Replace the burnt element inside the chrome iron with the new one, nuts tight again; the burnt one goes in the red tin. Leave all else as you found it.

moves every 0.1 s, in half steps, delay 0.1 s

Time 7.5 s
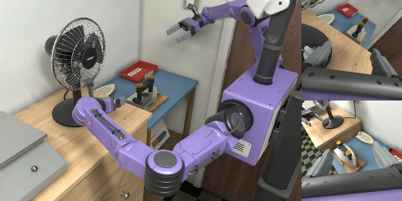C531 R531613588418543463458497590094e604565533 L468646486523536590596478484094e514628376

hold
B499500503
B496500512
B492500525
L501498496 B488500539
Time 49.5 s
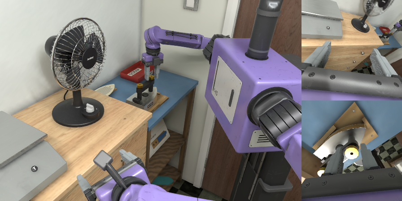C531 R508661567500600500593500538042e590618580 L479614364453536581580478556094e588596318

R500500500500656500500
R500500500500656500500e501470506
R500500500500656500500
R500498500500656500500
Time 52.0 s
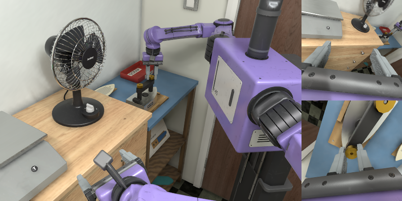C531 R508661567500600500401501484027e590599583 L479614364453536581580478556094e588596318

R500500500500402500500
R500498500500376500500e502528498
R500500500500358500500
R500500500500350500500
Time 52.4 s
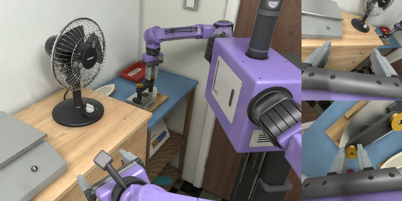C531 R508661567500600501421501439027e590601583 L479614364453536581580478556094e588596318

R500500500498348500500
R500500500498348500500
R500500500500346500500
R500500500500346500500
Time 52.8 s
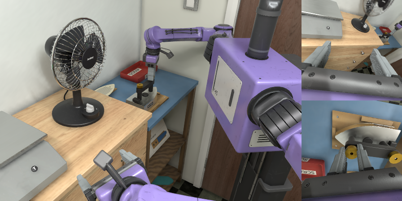C531 R508661567500600500490500401027e591605582 L479614364453536581580478556094e588596318

R500500500500346500500e501530496
R500500500500346500500
R500500500500346500500
R500500500500346500500e497532494
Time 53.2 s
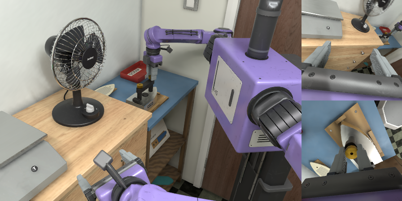C531 R508661567500600500566500425027e591609582 L479614364453536581580478556094e588596318

R500500500500346500500
R500500500500346500500
R500500500500346500500e497534493
R500500500500346500500
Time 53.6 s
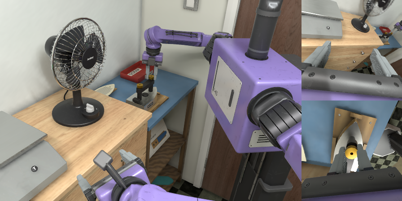C531 R508661567500600500600500497027e591614581 L479614364453536581580478556094e588596318

R500500500500346500500e494536491
R500500500500346500500
R500500500500346500500e492542487
R500500500500346500500
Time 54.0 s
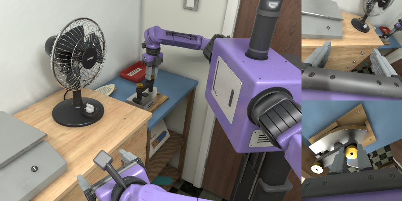C531 R508661567500600500570500571027e590619579 L479614364453536581580478556094e588596318

R500500500500346500500
R500500500500350500500e491542485
R500500500500372500500
R500498500500400500500
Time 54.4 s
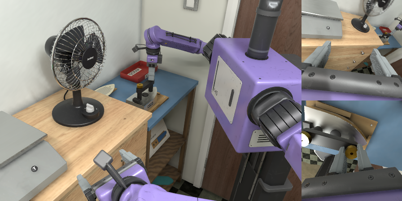C531 R508661567500600500497500600027e589625577 L479614365453536581580478556094e588596318

R500496500500436500500
R500494500
hold
hold
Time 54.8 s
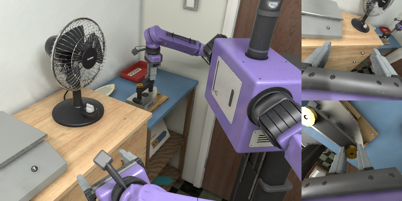C531 R508660567500600500462500593027e588629576 L479614365453536581580478556094e588596318

hold
hold
R500486500
R500472500500504500500
R500458502500526500500
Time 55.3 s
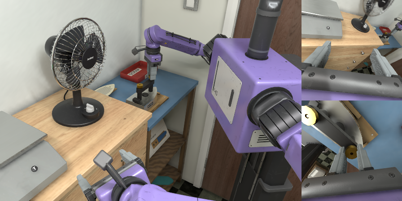C531 R508660567500600500462500592027e588628576 L479614364453536581580478556094e588596318

R499452506500552500500
R493458518500578500500
R489470529500596500500e493460516
R485488537500606500500e492470512
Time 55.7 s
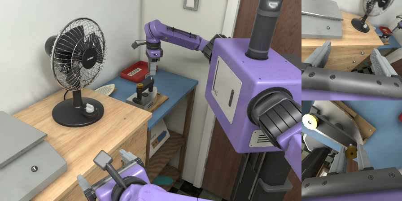C531 R508653568500600500482500598027e588622579 L479614364453536581580478556094e588596318

R482504544500610500500
R482514546502612500500
R482522546502612500500
R484526544502612502500
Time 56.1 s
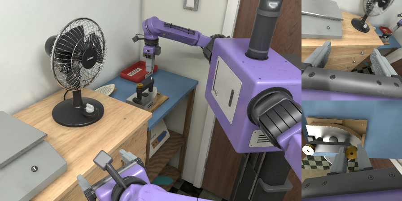C531 R505653574501600500538500592027e586618581 L479614365453536581580478556094e588596318

R483528542500612502500
R485530541500612502500e494490503
R485530541500612500500e493492503
R485532539500612500500
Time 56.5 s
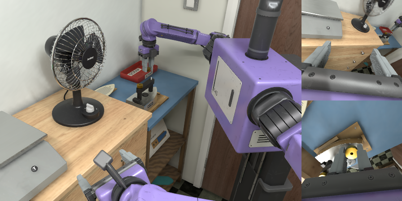C531 R503657581500600500584500555027e586615582 L479614364453536581580478556094e588596318

R485532539500612500500
R485534537502612500500
R487534537502612500500
R486536535502612500500
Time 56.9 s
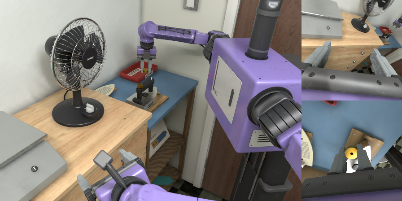C531 R500662587500600500600500497027e584613583 L479614365453536581580478556094e588596318

R486536535500612502500
R488538535500612502500e489490504
R488538533500612502500e482496503
R489540530500612500500
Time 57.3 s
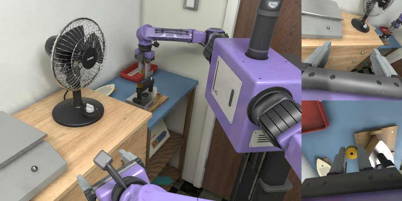C531 R498668592500600500581500441027e582610583 L479614365453536581580478556094e588596318

R489542529500612500500
R490546524500612500500
R493548520500612502500
R495552515502602502500
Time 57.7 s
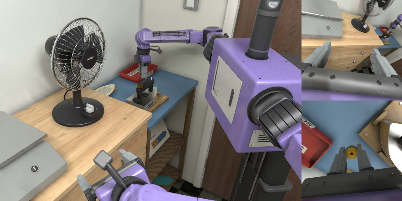C531 R497674597500600500534500406027e579609584 L479614365453536581580478556094e588596318

R498556511500588502500
R499564506500560500500
R500566502
R500558500
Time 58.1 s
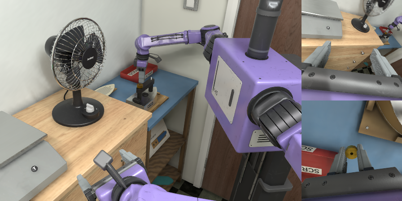C531 R496683599500600500485500401027e576607584 L479614364453536581580478556094e588596318

R500546500
R500530500
R502518500
R500508500
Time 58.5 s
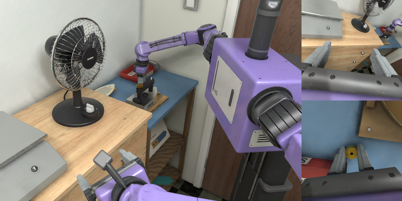C531 R496691599500600500479500402027e573607585 L478614365453536581580478556094e588596318

R500504500500500500515
hold
hold
hold
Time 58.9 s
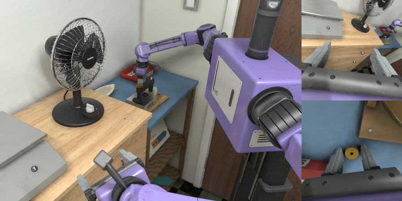C531 R496692599500600500479500402042e573607585 L479614364453536581580478556094e588596318

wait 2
R500488500
R500472498500502500500
R501448494500508500500
R502426487500518500500
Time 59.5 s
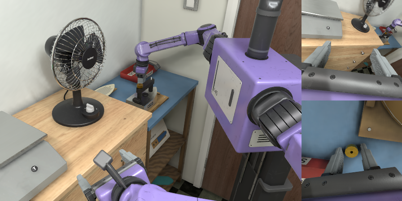C531 R496690599500600500478500402042e573607585 L478614365454536581580478556094e588596318

R500412467500530500500
R500406447500542500500
R499406427500550500500e520498498
R498410415500554500500e516494499
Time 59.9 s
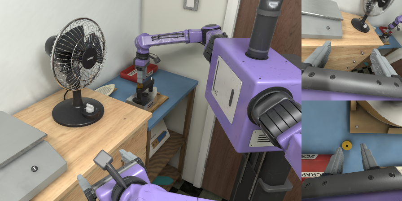C531 R496677594499600500463500407042e578607584 L479614365453536581580478556094e588596318

R499416407500556498500e508492500
R498422401500556498503
R499426396500556498500
R498430392500554498500
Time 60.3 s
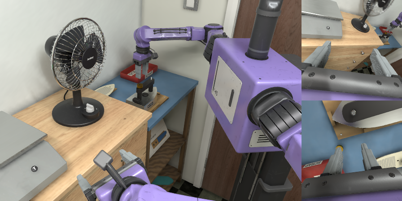C531 R495664580500600501438500422045e580606584 L479614365454536581580478556094e588596318

R498432391498554498500
R497436389498554500500
R497442389498554500500
R497450389500554500500
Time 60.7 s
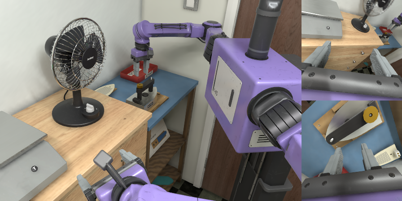C531 R495654563500600500418500443045e577603585 L479614364453536581580478556094e588596318

R499470398500548498500
R500490414500540498500
R499508441498530498500
R500520465498522500500
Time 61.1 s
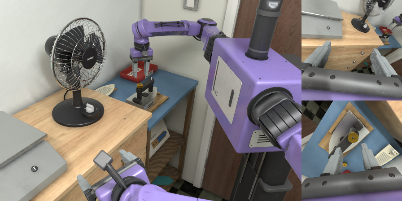C531 R495649548500600501406500465045e570600585 L479614364453536581580478556094e588596318

R499518484498514500500
hold
hold
hold
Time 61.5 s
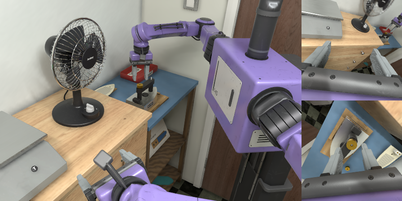C531 R495651545500600500404500472045e568600585 L479614365453536581580478556094e588596318

hold
R500514502
R500526502500502500497
R500540502
R500546500
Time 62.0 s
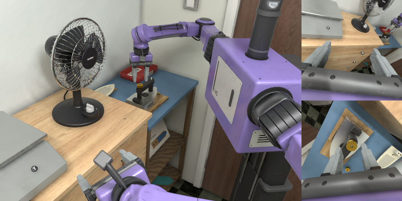C531 R495654545500600500404500473042e568600585 L479614364453536581580478556094e588596318

R500546500
R500540500
R502528500
hold
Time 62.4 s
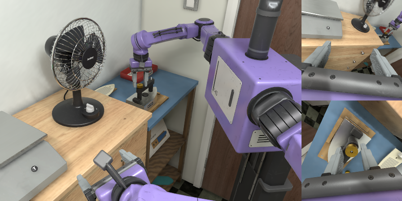C531 R495660545500600500404500473042e568600585 L479614364453536581580478556094e588596318

hold
R500502500
hold
R500500502500500500460
R500500502500500500460
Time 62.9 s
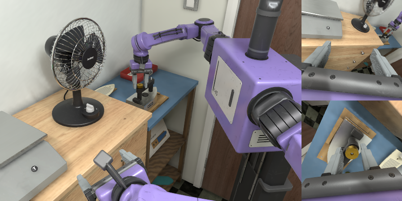C531 R495662545500600500404500473042e568600585 L479614364453536581580478556094e588596318

R500500500500500500460
hold
hold
hold
R500500500500454500500
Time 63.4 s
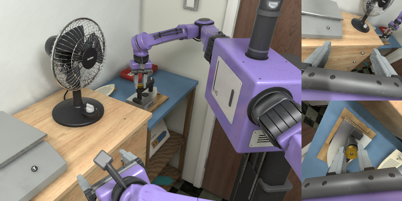C531 R495662545500600500404500473029e568600585 L479614365453536581580478556094e588596318

R500498500500408500500
R500498500500368500500
R500498500500352500500
R500498500500346500500
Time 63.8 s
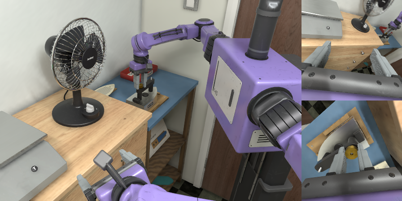C531 R495662545500600500425500434029e568601585 L479614365454536581580478556094e588596318

R500498500500344500500
R500498500500344500500
R500498500500344500500
R500498500500344500500
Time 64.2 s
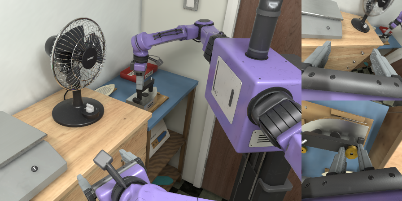C531 R495662545500600500498500400029e568602585 L479614365454536581580478556094e588596318

R500498500500344502500
R500498500500344500500
R500498500500342500500
R500498498500342500500
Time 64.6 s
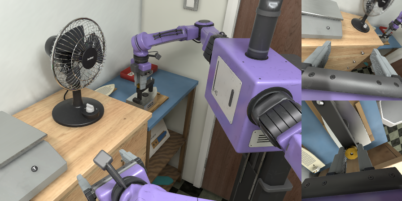C531 R495662545500600500572500431029e568602585 L479614365453536581580478556094e588596318

R500498498500342500500
R500498498500344500500
R500498498500344500500
R500498498500344500500
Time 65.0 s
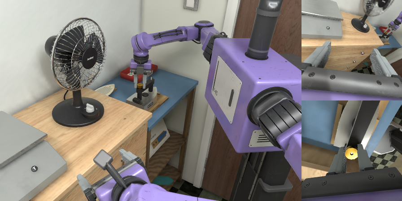C531 R495662545500600500600500508029e568603585 L479614365453536581580478556094e588596318

R500498498500344500500
R500498500500342500500
R500498500500342500500
R502498500500342500500
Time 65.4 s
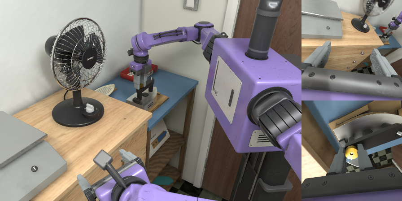C531 R495662545500600500561500579029e568604585 L479614365453536581580478556094e588596318

R502498500500344500500
R502498500500344500500
R502498500500348500500
R500500500500366500500
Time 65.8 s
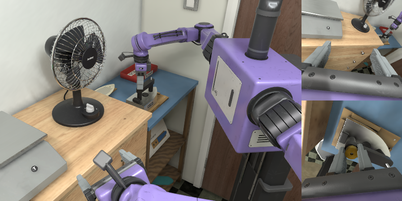C531 R495662545500600500483500599029e568605585 L478614364453536581580478556094e588596318

R500500500500392500500
R500500500500428500500
hold
hold
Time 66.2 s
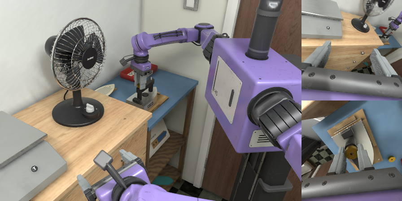C531 R495662545500600500433500574029e568606585 L479614364453536581580478556094e588596318

hold
hold
hold
R500500500500500500513
hold
